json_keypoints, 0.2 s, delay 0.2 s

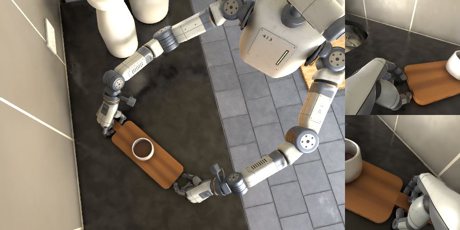R 599 -347 -3, 6 30 -95, 99 -12 2, 19, tips 17 23 107, 17 70 108, 6 43 74, -10 40 67, -21 39 59. L 630 -16 13, -9 -70 -71, -99 13 0, 13, tips 16 -28 124, 22 -73 124, 5 -40 64, -10 -38 59, -21 -37 55. Camera 698 -15 1109, -23 -15 -96, -55 83 0
{"right": {"points": [591.8, -382.9, 111.4, 579.2, -344.5, -3.3, 618.0, -349.1, -2.5], "thumb": [17.1, 22.7, 106.6], "index": [17.2, 70.1, 107.6], "middle": [6.2, 43.4, 73.5], "ring": [-10.4, 40.3, 66.6], "little": [-21.2, 39.2, 59.2]}, "left": {"points": [640.1, 67.8, 98.4, 613.3, -14.1, 13.3, 645.9, -18.3, 13.4], "thumb": [16.2, -28.4, 124.5], "index": [21.7, -72.6, 124.1], "middle": [5.3, -39.9, 63.9], "ring": [-9.8, -38.0, 58.7], "little": [-21.1, -37.4, 54.7]}}

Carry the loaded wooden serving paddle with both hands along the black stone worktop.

{"right": {"points": [592.9, -384.8, 107.1, 581.4, -345.2, -7.1, 616.8, -349.8, -6.6], "thumb": [16.9, 25.4, 105.7], "index": [17.5, 63.7, 107.6], "middle": [6.2, 43.6, 74.1], "ring": [-10.4, 40.2, 65.3], "little": [-20.8, 39.3, 59.3]}, "left": {"points": [646.5, 65.8, 98.3, 619.5, -16.0, 13.1, 652.3, -20.3, 13.2], "thumb": [12.7, -28.0, 124.5], "index": [21.6, -72.7, 124.0], "middle": [5.3, -39.9, 63.8], "ring": [-9.9, -38.0, 58.8], "little": [-20.3, -36.9, 55.0]}}
